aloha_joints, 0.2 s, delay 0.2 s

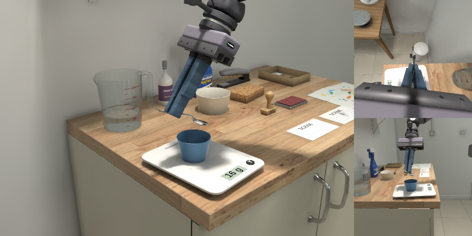R joints -66 53 65 38 50 -81, 192 617 1009, -32 44 -84, 81 58 0, 7. Torso joints 887. Camera -505 544 1277, 92 9 -38, 9 -100 -2
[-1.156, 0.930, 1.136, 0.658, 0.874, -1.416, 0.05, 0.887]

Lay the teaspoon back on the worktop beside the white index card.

[-1.104, 0.807, 1.340, 0.500, 0.796, -1.172, 0.00, 0.887]
